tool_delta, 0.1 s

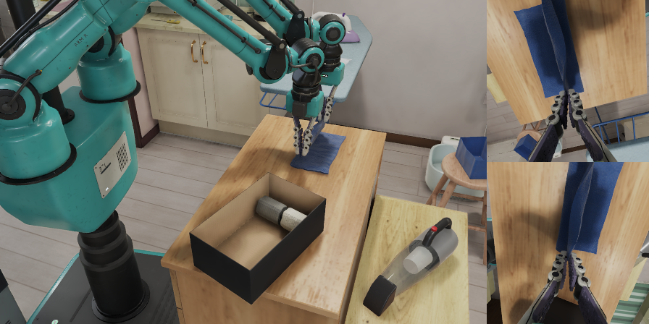R 132 642 978, -1 100 0, 90 1 -44, 4. L 214 638 1143, -1 100 1, -90 -1 43, 2. Camera 715, -2 57 82, 100 4 0

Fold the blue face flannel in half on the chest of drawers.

R501529520499500500502 L500467522501500500498
